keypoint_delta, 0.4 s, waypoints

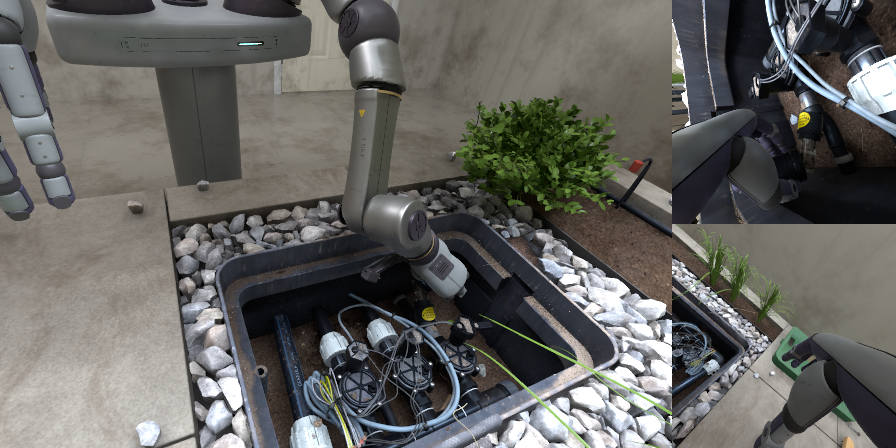R -208 151 245, 0 100 0, 50 0 -86, 106, tips 16 -12 136, 28 115 137, 6 116 138, -18 116 134. L 252 520 497, 17 70 69, -82 -29 50, 37, tips 16 -23 137, 25 -77 138, 5 -76 138, -11 -28 70. Camera 967, 7 63 77, 99 -11 0

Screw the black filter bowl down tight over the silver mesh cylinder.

R500500500 L508500507487516481469506503t504459485i498524493m500520492r500500501
